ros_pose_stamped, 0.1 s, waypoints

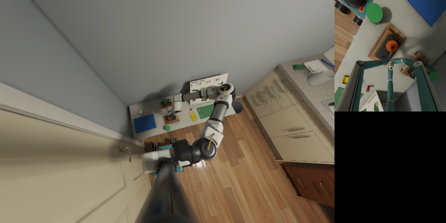R 412 -151 106, 17 3 -98, 97 17 17, 12, tips 0 -11 198, 11 7 199, -11 7 198. Camera 31 -19 1212, 35 -6 -93, -19 -98 0
pose: {position: {x: 0.4117, y: -0.1512, z: 0.1061}, orientation: {x: 0.641, y: 0.763, z: 0.066, w: 0.057}}
gripper: {position: 0.0122}
thumb: {thumb_x: 0.0000, thumb_y: -0.0109, thumb_z: 0.1982}
index: {index_x: 0.0114, index_y: 0.0067, index_z: 0.1995}
middle: {middle_x: -0.0112, middle_y: 0.0072, middle_z: 0.1985}

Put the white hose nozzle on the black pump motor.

pose: {position: {x: 0.4023, y: -0.1669, z: 0.0928}, orientation: {x: 0.595, y: 0.803, z: 0.017, w: 0.018}}
gripper: {position: 0.0006}
thumb: {thumb_x: 0.0000, thumb_y: 0.0041, thumb_z: 0.1923}
index: {index_x: -0.0113, index_y: -0.0063, index_z: 0.1887}
middle: {middle_x: 0.0104, middle_y: -0.0035, middle_z: 0.1894}
